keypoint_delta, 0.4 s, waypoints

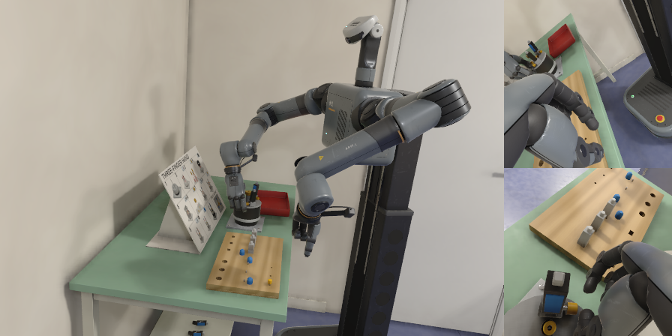R 12 587 1434, 22 92 31, 3 31 -95, 10, tips 18 27 107, 25 63 109, 6 44 75, -13 40 67. L 190 507 985, 1 100 0, 1 0 -100, 6, tips 17 -30 124, 25 -62 125, 6 -44 75, -13 -40 67. Base. Camera 679, 2 29 96, 100 -8 0

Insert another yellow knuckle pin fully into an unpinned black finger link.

R508498500499501495499499504t500503500i500500500m500500500r500500500 L501500500500501504500501495t499500500i500500500m500500500r500500499 B500500500
